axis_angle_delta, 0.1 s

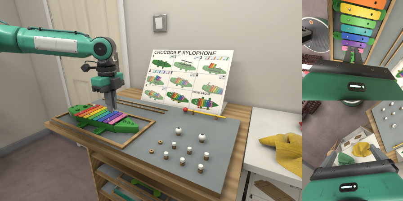R 577 -153 281, 0 0 -100, 10 100 0, 110. L 447 416 98, 0 -1 -100, 96 29 0, 10. Base. Camera 197 -109 336, 60 72 -36, 76 -65 -4

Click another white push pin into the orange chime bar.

right position: 0.0 0.0 0.0
left position: -0.1 5.5 0.0; rotation: 0.97 -0.10 0.21 0.4; gripper: 0.0
base: 0.0 0.0 0.0
